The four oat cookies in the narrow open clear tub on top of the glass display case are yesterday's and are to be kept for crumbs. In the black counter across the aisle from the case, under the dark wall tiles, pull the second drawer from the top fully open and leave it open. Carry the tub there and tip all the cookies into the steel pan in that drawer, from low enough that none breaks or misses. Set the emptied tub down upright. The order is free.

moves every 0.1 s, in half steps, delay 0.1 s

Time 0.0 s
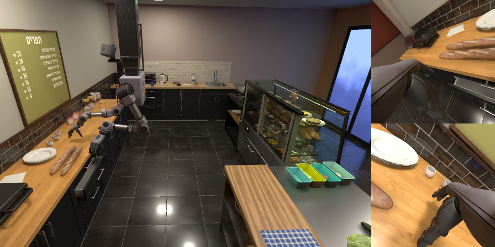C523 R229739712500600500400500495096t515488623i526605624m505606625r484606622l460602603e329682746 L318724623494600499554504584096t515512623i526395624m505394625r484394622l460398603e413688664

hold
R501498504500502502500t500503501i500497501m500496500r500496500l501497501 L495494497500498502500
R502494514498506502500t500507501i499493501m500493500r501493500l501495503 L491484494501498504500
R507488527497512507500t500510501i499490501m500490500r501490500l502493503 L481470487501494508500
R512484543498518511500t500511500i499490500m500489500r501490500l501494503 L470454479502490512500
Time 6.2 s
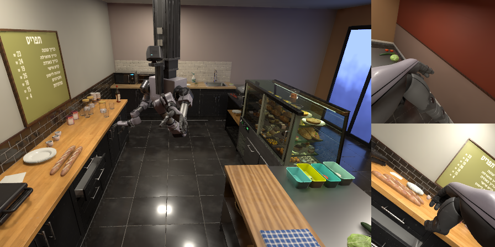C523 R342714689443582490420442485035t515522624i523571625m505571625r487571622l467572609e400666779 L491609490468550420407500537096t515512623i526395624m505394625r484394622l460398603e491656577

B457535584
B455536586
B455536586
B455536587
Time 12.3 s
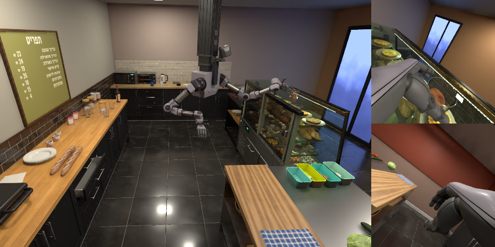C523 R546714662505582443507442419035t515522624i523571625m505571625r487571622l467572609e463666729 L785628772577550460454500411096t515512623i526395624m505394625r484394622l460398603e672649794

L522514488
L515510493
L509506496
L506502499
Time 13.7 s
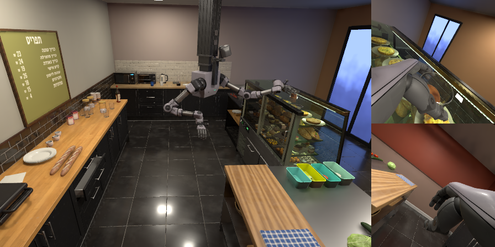C523 R546714662505582443507442419035t515522624i523571625m505571625r487571622l467572609e463666729 L790632770577550460454500411086t515504625i525404626m505402625r485403622l461402605e673645791

Lt500496500i500504500m500505500r500505500
Lt500497500i500499500m500505500r500505500
Lt499500500i500499500m500505500r500505500l500501501
Lt500497500i500502500m500501500r500504500l501504502
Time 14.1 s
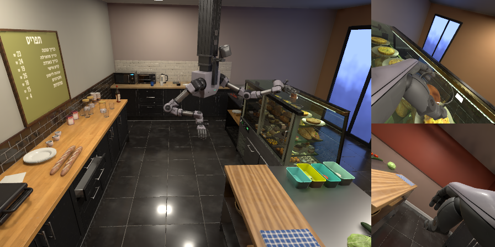C523 R546714662505582443507442418035t515522624i523571625m505571625r487571622l467572609e463666729 L790632770577550460454500411081t515502624i525406625m505407625r485409622l462404606e673645791

L500498500t500491501i500506500m500501500l502507503
L498492502t501485501i499507500m500501500r500501500l501507502
L496484503m500503500
L486474502t501486501i500506501m500504500l501503500
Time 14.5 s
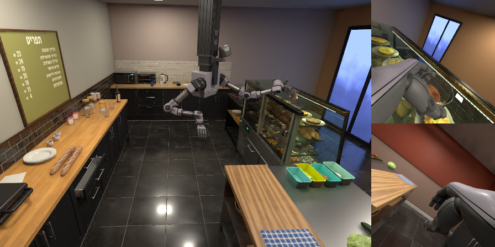C523 R546714662505582443507443418035t515522624i523571625m505571625r487571622l467572609e463666729 L790631770577550460454500411078t515501624i525408625m505407625r485409622l463412609e673645791

L472468505
L450468507
L432470508
L414476507
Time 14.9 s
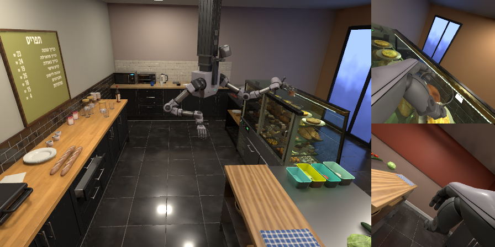C523 R546714662505582443507443418035t515522624i523571625m505571625r487571622l467572609e463666729 L781624772577550460454500411078t515500624i525408626m505407625r485409622l464414609e672648792

L400480508
L396484509
L396486510
L396486510
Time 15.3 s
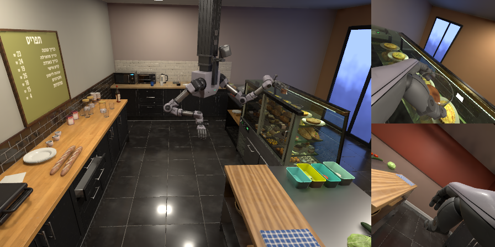C523 R546714662505582443507443418035t515522624i523571625m505571625r487571622l467572609e463666729 L760620774577550460454500411078t515500624i525408626m505407625r485409621l464414609e665659793

L398486510
L406486507
L422488506500500502500
L446492506
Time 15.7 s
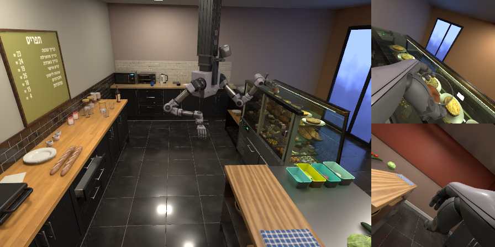C523 R546714662505582443507443418035t515522624i523571625m505571625r487571622l467572609e464666729 L738617776577550460454500411078t515500624i525408626m505407625r485409621l464414609e657666789

L464494504
L484496501
L496498499
Lt502487501
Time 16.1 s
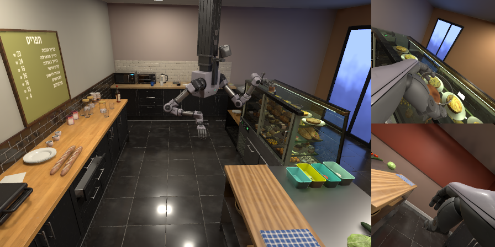C523 R546714662505582443507442419035t515522624i523571625m505571625r487571622l467572609e464666729 L732616777577550460454500411078t515500624i525408626m505407625r485409621l464414609e654667786

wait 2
B502499498
B505498494
B509496489
B514494484
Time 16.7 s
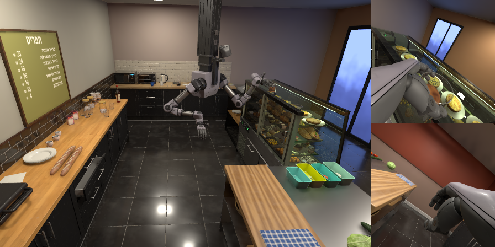C523 R545715661504582443507443418035t515522624i523571625m505571625r487571622l467572609e463666729 L732616775576550460453500411078t515500624i525408626m505407625r485409622l464414609e654667784

B518493479
B522491475
B525489472
B529488467
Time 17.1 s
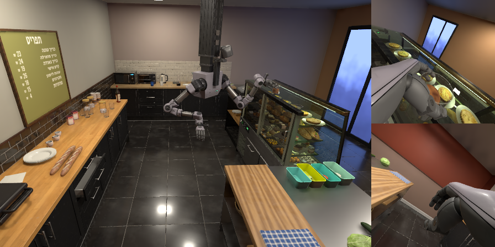C523 R541715655501582443502443418035t515522624i523571625m505571625r487571622l467572609e464666727 L735616757574550455448500414078t515500624i525408626m505407625r485409622l464414609e657667771

B532486462
L500498500 B535484459
B539482454
B542482452
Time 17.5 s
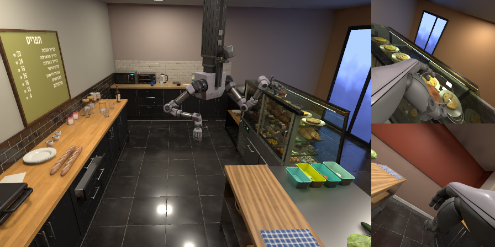C523 R533715644494582443492443418035t515522624i523571625m505571625r487571622l467572609e464666724 L737616723568550447439500421078t515500624i525408626m505407625r485409622l464414609e661667745

B545480448
B547478444
B549477442
B553476438
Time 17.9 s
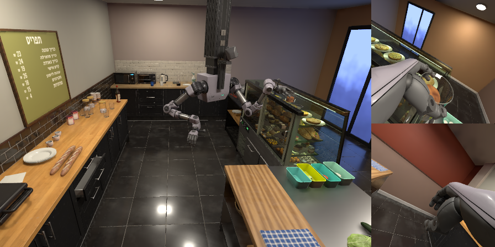C523 R519714629485582444479442421035t515522624i523571625m505571625r487571622l467572609e464666720 L733616675559550437427500432078t515500624i525408626m505407625r485409622l464414609e662667710

B556474434
B556473434
B559472431
B560472429
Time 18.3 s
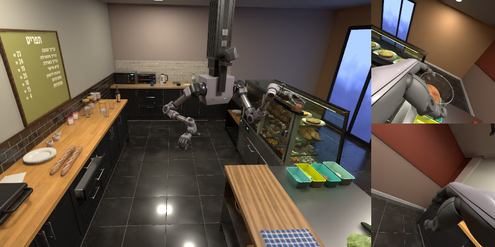C523 R499715615475582448464443426035t515522624i523571625m505571625r487571622l467572609e463666715 L718616618546550427415500447078t515500624i525408626m505407625r485409622l464414609e655667666

B562471427
B565469424
B565469423
B565468422
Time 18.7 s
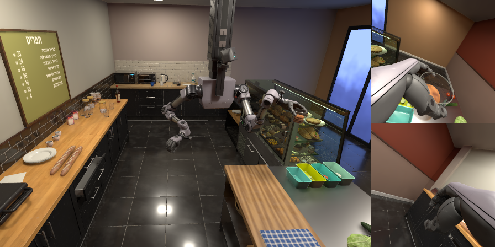C523 R473714604464582455449442436035t515522624i523571625m505571625r487571622l467572609e460666710 L687616558528550418405500468078t515500624i525408626m505407625r485409622l464414609e637667619

B566468422
B567467421
B568467420
B568467419
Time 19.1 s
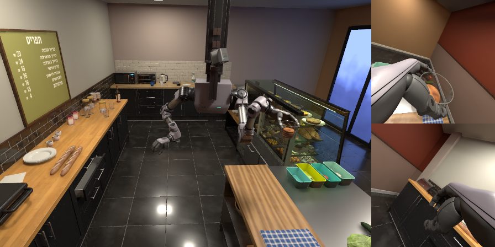C523 R444715599454582465435443450035t515522624i523571625m505571625r487571622l467572609e456666705 L641616504508550414400500491078t515500624i525408626m505407625r485409622l464414609e606667575

B566468421
B566468422
B565469424
B564470424
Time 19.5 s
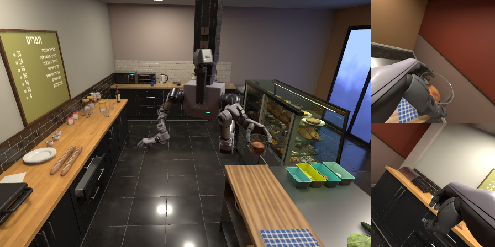C523 R413714602447582478425443468035t515522624i523571625m505571625r487571622l467572609e451666701 L580616461486550415401500516078t515500624i525408626m505407625r485409622l464414609e564667538

B562470426
B562470426
B562471427
B559473431
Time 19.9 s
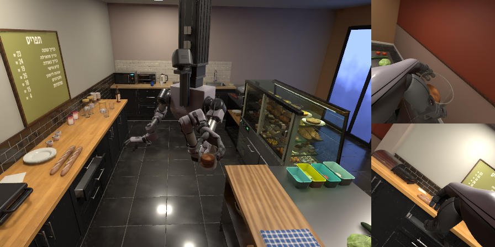C523 R386715611443582491419443486035t515522624i523571625m505571625r487571622l467572609e446666699 L515616435467550420408500538078t515500624i525408626m505407625r485409622l464414609e517667514

B558473432
B555474435
B553475438
B551476440
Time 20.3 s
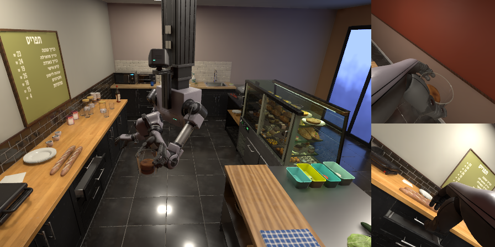C523 R363714624443582502418442503035t515522624i523571625m505571625r487571622l467572609e441666698 L454616425451550429418500557078t515500624i525408626m505407625r485409622l464414609e472667502

B547478444
B546479446
B543481449
B540483454
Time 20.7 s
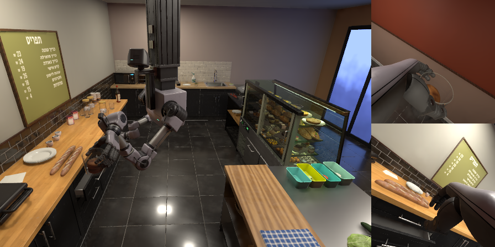C523 R347715639444582513420443518035t515522624i523571625m505571625r487571622l467572609e436666698 L401616427439550439429500570078t515500624i525408626m505407625r485409622l464414609e432667499

B536484458
B533486462
B529487466
B526489469
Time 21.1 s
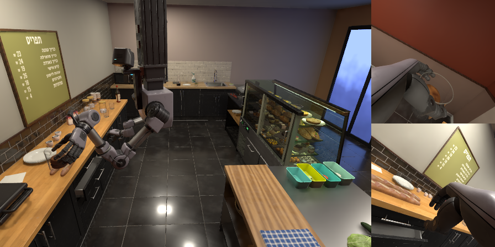C523 R337714652446582520423442528035t515522624i523571625m505571625r487571622l467572609e433666698 L362616435432550447439500579078t515500624i525408626m505407625r485409622l464414609e403667502

B523491474
B519492479
B514494484
B511495487
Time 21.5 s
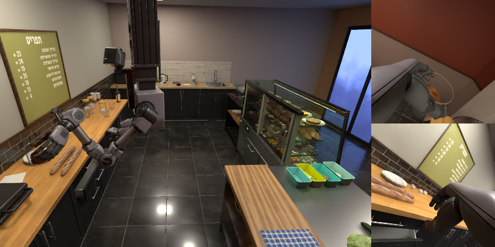C523 R331714660448582524426442534035t515522624i523571625m505571625r487571622l467572609e431666699 L339616442427550453446500584078t515500624i525408626m505407625r485409622l464414609e385667506

B507497492
hold
hold
hold
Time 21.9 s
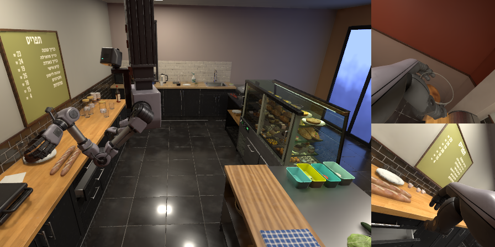C523 R329714664449582526427442536035t515522624i523571625m505571625r487571622l467572609e430666699 L331616445426550455448500585078t515500624i525408626m505407625r485409622l464414609e379667507

hold
hold
hold
R500502500 L500502500
R500508500e500508500 L500508500e500508500
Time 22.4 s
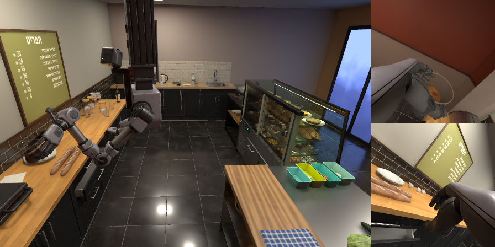C523 R330714663449582526427443536035t515522624i523571625m505571625r487571622l467572609e430666699 L332616445426550455448500585078t515500624i525408626m505407625r485409622l464414609e380667507

R500520500e498520500 L500518500e498518500
R500530500e498530502 L500528500e498528498
R500538500e500540500 L500538500e500538500
R500546500e503544495 L500546500e502544502
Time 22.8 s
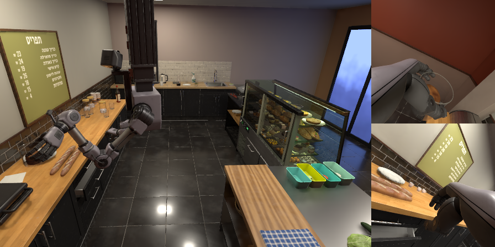C523 R330719663449582526427443536035t515522624i523571625m505571625r487571622l467572609e430670699 L332621445426550455448500585078t515500624i525408626m505407625r485409622l464414609e380671507

R500552500e506548491 L500550500e507548503
R500548500e505544495 L500546500e504544501
R500538498e500538500 L500538500e500538500
R500538498e500540500 L500538500e500538500
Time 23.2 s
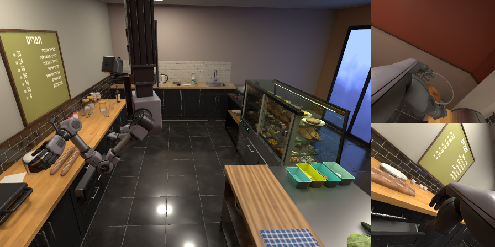C523 R330729663449582526427442536035t515522624i523571625m505571625r487571622l467572609e431680697 L332631445426550455448500585078t515500624i525408626m505407625r485409622l464414609e381682507

R500540500e500542500 L500540500e500540500
R500538500e498540502 L500538500e498538500
R500538500e498540502 L500538500e500538500
R500542500e500542500 L500542500e500542500
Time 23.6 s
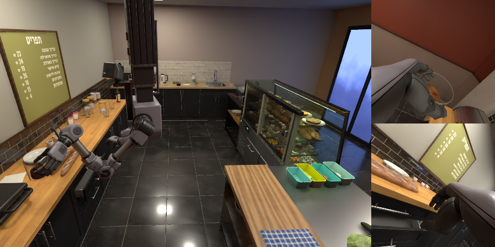C523 R330738663448582526427442536035t515522624i523571625m505571625r487571622l467572609e431689697 L332640445426550455448500585078t515500624i525408626m505407625r485409622l464414609e381690507

R500540500e498540500 L500540500e500540500
R500538500e500538500 L500538500e500538500
R500538498e500540500 L500536500e498538498
R500542500e500542500 L500540500e500540498
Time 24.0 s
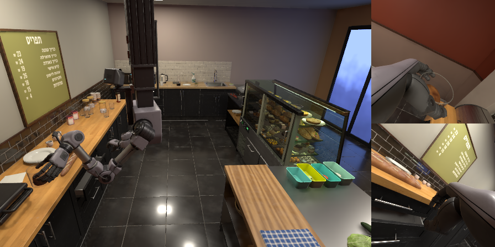C523 R330747663448582526427442536035t515522624i523571625m505571625r487571622l467572609e431698697 L332649445426550455448500585078t515500624i525408626m505407625r485409622l464414609e381699508

R500542500e498540500 L500540500e500540500
R500538500e500540500 L500540500e500540500
R500538500e498540500 L500538500e500538498
R500540500e498540502 L500538500e498540498
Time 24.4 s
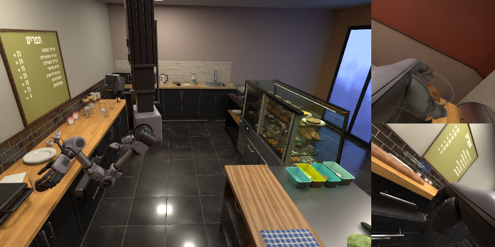C523 R330756663448582526427442536035t515522624i523571625m505571625r487571622l467572609e431707697 L332658445426550455448500585078t515500624i525408626m505407625r485409622l464414609e381708508

R500540500e498540502 L500538500e498538498
R500534498e497538505 L500534500e496536499
R500528498e492534510 L500526500e491530497
R500516500e493520507 L500514500e493518497
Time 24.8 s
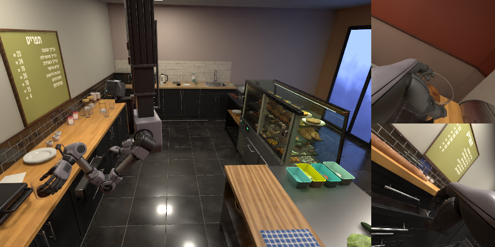C523 R330764663449582526427443536035t515522624i523571625m505571625r487571622l467572609e431716698 L332666445426550455448500585078t515500624i525408626m505407625r485409622l464414609e380717507

hold
hold
hold
hold
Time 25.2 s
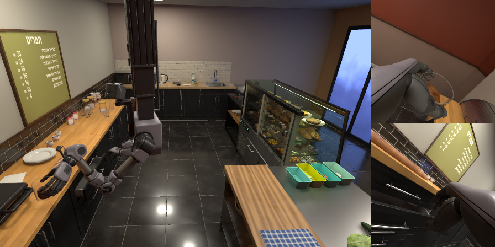C523 R330766663449582526427443536035t515522624i523571625m505571625r487571622l467572609e430718699 L332668445426550455448500585078t515500624i525408626m505407625r485409622l464414609e379719507

hold
R496510499500496502500
R493520497501492506500 Lt500487501i500506500
R489536496502488510500
